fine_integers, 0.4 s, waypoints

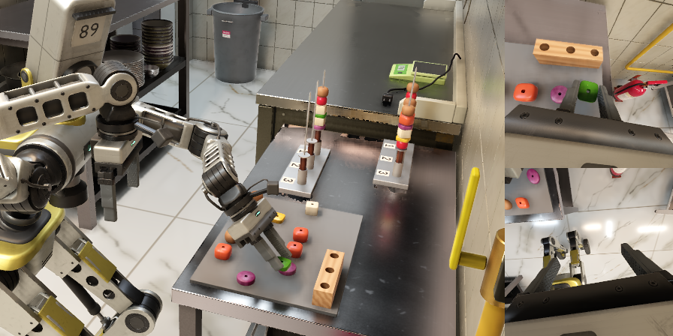R 279 -292 276, 0 0 -100, 0 -100 0, 110. L 560 -148 79, 68 -22 -70, -31 -95 0, 33. Base. Camera 603 -1158 812, -10 88 -46, 99 14 5
27902,-29202,27631,-31412,4,1,11000,55965,-14760,7883,27558,-4436,11512,3330,0,0,0

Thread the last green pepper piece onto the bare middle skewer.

27923,-29163,27639,-31415,4,-1,11000,54746,-6670,13558,27554,-4455,11491,3124,-1,1,3
